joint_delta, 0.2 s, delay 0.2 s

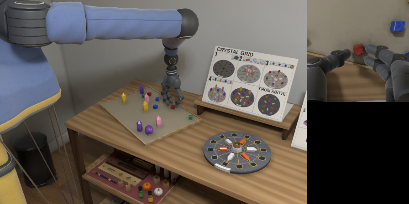R joints 80 23 -112 75 -63 -2 55, 840 -142 48, -1 0 -100, 4 100 0, 30, tips 0 -27 176, 15 25 178, -15 26 178. Torso joints 905. Base. Camera -412 -1238 981, 62 62 -48, 68 -73 -7

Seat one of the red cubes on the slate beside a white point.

R499496487497515500503501t500500500i500500500m500500500 T498 B500500500
